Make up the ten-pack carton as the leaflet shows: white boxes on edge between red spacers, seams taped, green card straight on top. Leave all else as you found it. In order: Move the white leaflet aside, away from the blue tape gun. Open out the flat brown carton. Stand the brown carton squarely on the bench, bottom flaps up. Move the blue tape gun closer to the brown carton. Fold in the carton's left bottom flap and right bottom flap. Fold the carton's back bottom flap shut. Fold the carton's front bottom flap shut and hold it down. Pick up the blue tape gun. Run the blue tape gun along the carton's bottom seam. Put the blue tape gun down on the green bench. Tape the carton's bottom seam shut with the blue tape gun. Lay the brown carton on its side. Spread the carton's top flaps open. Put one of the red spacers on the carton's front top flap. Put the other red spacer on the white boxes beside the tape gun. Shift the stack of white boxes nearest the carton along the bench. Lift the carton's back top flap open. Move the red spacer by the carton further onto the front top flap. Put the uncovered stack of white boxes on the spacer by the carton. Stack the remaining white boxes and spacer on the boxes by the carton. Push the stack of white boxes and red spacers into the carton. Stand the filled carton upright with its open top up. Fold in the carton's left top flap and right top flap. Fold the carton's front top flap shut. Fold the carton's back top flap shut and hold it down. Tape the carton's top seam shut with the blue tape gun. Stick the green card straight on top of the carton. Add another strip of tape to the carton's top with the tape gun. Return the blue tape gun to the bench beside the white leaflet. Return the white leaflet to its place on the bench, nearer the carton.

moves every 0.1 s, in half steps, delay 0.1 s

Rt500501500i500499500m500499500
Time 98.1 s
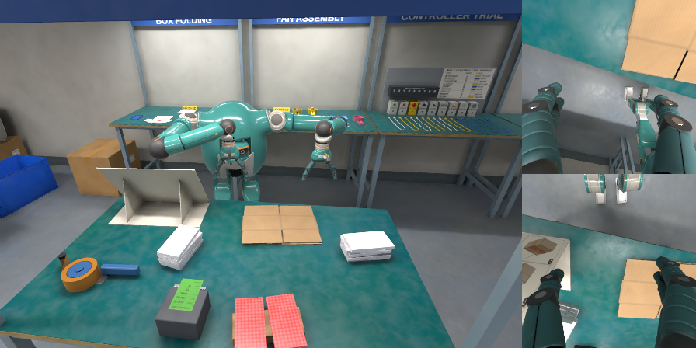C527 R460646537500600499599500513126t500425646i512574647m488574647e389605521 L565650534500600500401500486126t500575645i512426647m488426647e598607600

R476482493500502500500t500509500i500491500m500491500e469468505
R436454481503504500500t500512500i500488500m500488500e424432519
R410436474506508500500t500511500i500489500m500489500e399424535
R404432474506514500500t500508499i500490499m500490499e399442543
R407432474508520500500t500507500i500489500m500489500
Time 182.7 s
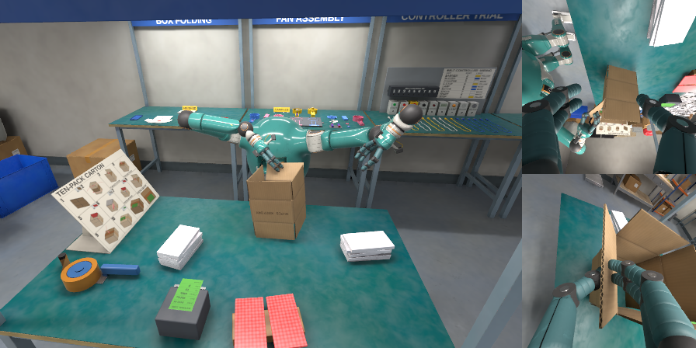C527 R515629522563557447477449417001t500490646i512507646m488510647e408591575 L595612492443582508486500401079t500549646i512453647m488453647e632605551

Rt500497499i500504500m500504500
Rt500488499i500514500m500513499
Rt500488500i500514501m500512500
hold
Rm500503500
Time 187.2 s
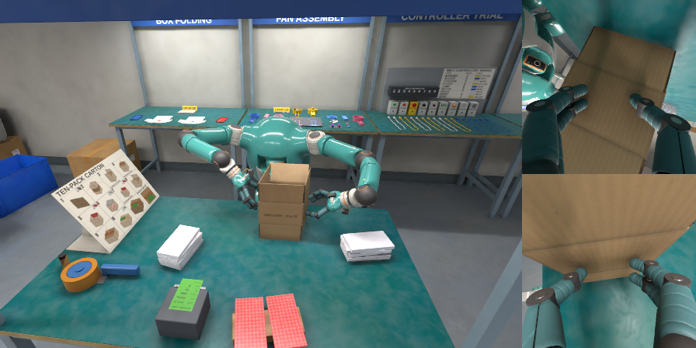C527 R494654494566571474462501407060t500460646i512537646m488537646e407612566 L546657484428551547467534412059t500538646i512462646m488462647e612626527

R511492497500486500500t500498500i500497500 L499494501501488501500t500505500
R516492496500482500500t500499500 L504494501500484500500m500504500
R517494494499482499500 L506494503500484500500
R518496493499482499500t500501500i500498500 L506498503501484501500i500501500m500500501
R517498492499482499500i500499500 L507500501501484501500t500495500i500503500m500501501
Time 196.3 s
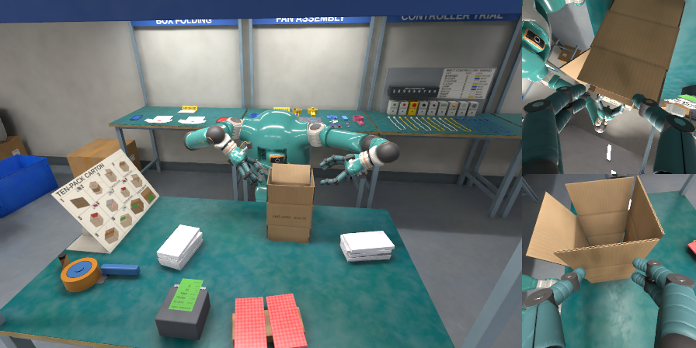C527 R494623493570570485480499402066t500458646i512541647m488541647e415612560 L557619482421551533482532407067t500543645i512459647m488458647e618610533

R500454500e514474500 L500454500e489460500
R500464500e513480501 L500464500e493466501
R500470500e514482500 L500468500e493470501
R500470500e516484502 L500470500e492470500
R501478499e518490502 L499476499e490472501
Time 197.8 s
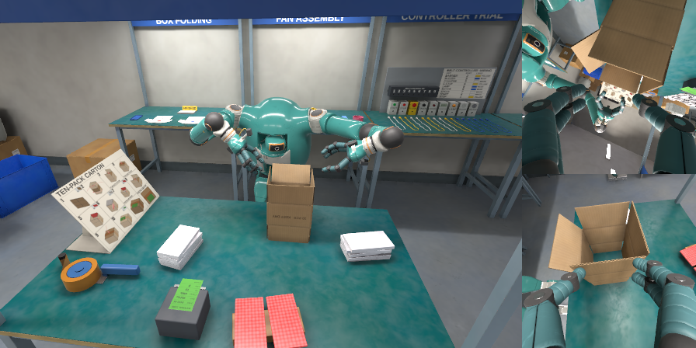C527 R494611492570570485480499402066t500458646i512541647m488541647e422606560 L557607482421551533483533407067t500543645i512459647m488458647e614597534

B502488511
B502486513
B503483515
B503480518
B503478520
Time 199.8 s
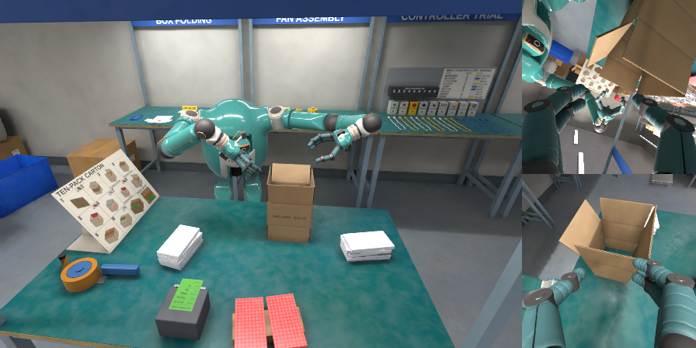C527 R489611487570570515522499402066t500458646i512541647m488541647e396606520 L550606504414551498522533408067t500543645i512459647m488458647e582597574

B507463534
B507463534
B506465532
B506466531
B506467530
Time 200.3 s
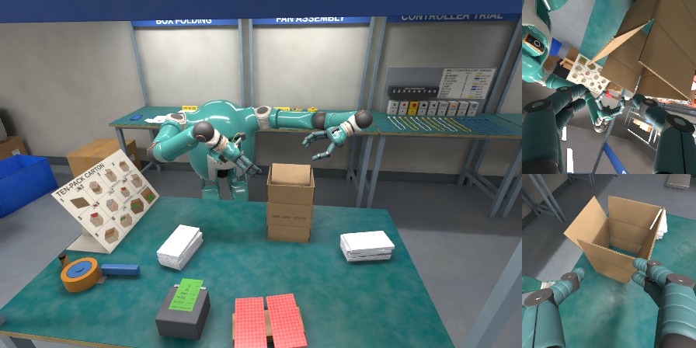C527 R488611485568570523533499405066t500458646i512541647m488541647e393606509 L547606509415551488533533411067t500543645i512459647m488458647e572597582

B505469529
B505470527
B505472525
B504475523
B503477521
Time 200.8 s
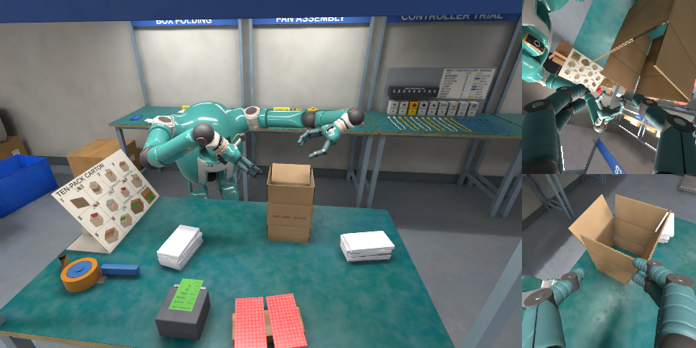C527 R487611484565570530543499409066t500458646i512541647m488541647e390606496 L544606513417551479542533415067t500543645i512459647m488458647e560597588

B503480519
B503482516
B503484514
B502487512
B501490509
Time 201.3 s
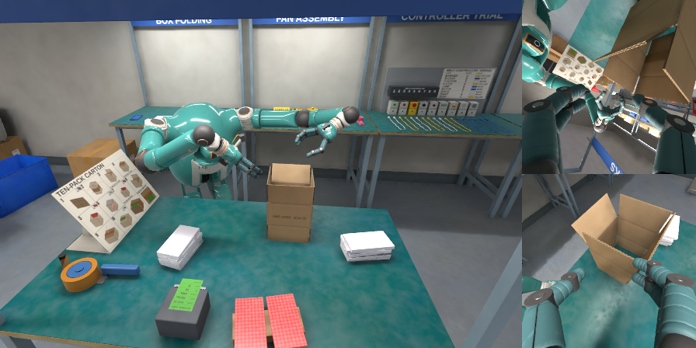C527 R487611483563570534548499412066t500458646i512541647m488541647e389606488 L541606516418551474547533418067t500543645i512459647m488458647e552597592

B501493506
B501496503
hold
hold
hold
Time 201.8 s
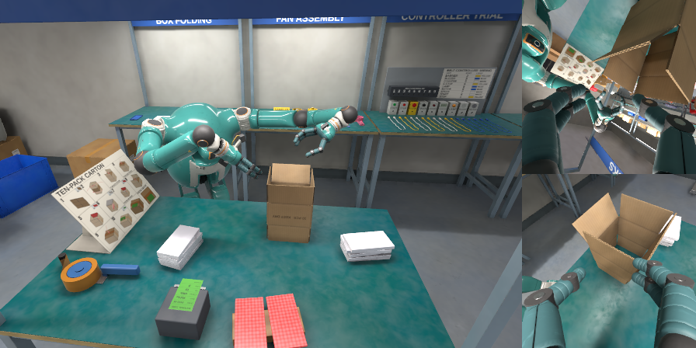C527 R487611482563570535550499413066t500458646i512541647m488541647e389606486 L541606516419551473548533419067t500543645i512459647m488458647e550597593

hold
hold
R456512481497502506500t500498500i500502500m500502500
R413524463493502513500t500490500i500510500m500510500
R396526454493502516500t500482500i500518500m500519500
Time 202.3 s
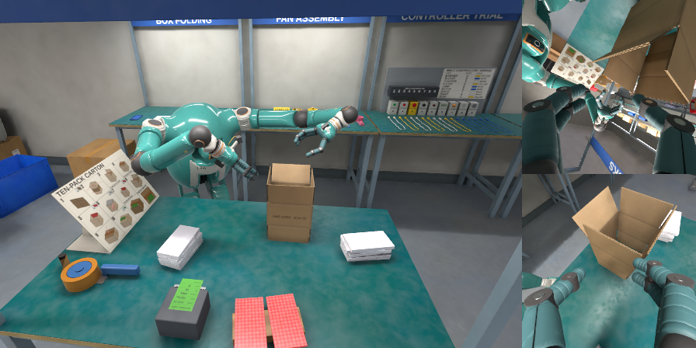C527 R480613479561572533549499413068t500457646i512542647m488542647e386606485 L541606516419551472548533419067t500543645i512459647m488458647e550597593

R397526456493502516500t500475500i500520500m500523500
R398528457493502516500t500476499i500521500m500521500
R398530457494502517500t500484499m500513500
R398528457494502517500t500493500i500510500m500509500e432494502
R397528456493502516500t500497500i500505500m500505500e432492505
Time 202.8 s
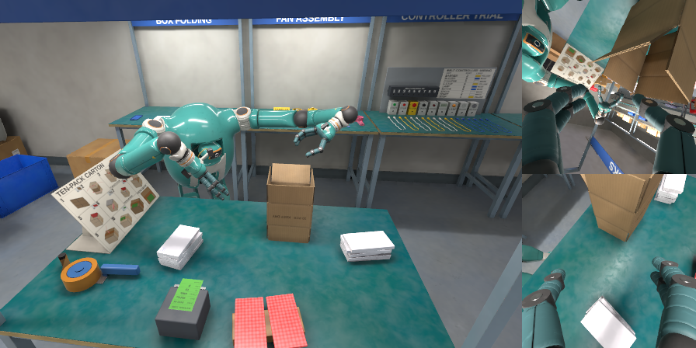C527 R452621467550582527547500412126t500426645i512570647m488570647e366608483 L541606516419551472548533419067t500543645i512459647m488458647e550597593

R397528456493502516500t500499500e435494508
R398528457493502516500
R401528457493502516500
R400526456493504516500
R398528457493504516500
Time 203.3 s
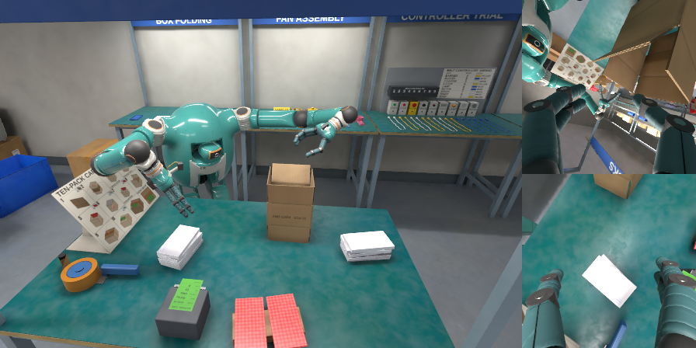C527 R420629453537591519544501410126t500424645i512574647m488574647e346606486 L541606516419551472548533419067t500543645i512459647m488458647e550597593

R398530457493502516500
R401528457493502516500
R401528457493502516500
R400528456491504517500
R398530457491504517500e466484514
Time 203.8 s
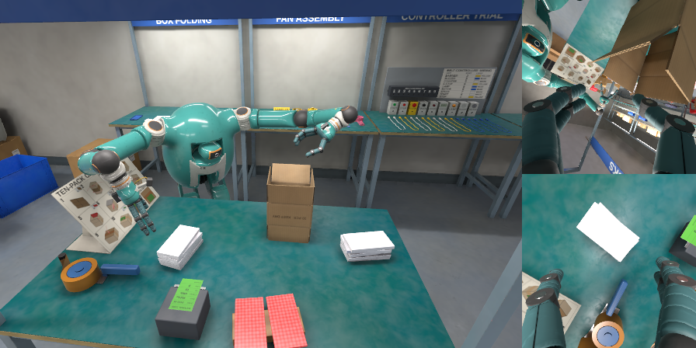C527 R392638441524596511541500409126t500424645i512574647m488574647e334605491 L541606516419551472548533419067t500543645i512459647m488458647e550597593

R400532458493502516500
R400534458493502516500
R401540460493502516500
R404544463493502513500
R407550465493504513500
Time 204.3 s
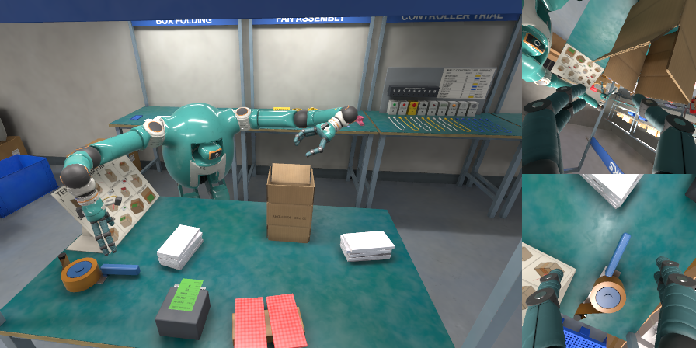C527 R367647431512599506540501408126t500424645i512574647m488574647e329603493 L541606516419551472548533419067t500543645i512459647m488458647e550597593

R405554467493504513500
R407558468494502511500
R415554471494502511500
R449534483
R484510496
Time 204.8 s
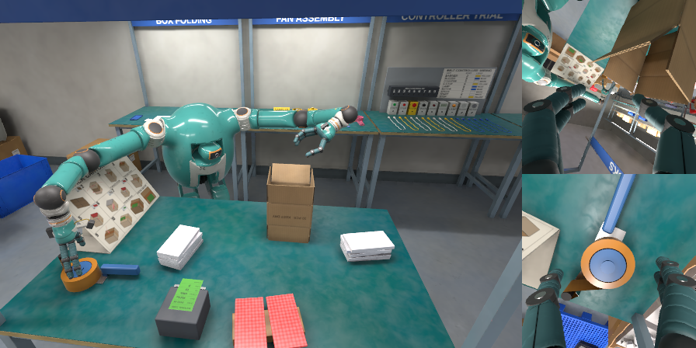C527 R342662422502600501537500407126t500424645i512574647m488574647e326607495 L541606516419551472548533419067t500543645i512459647m488458647e550597593

R500500500499500501500
hold
R500500500
Re500484500
Re499472499
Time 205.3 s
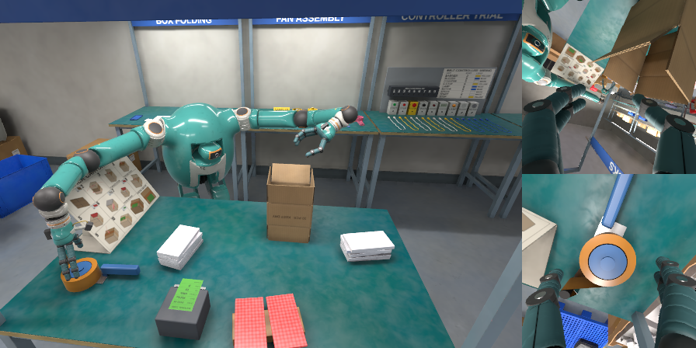C527 R341662422501600500537499407126t500424645i512574647m488574647e326607495 L541606516419551473548533419067t500543645i512459647m488458647e550597593

Re500472497
Re500478500
Re501476499
Re503474500
Re504472499
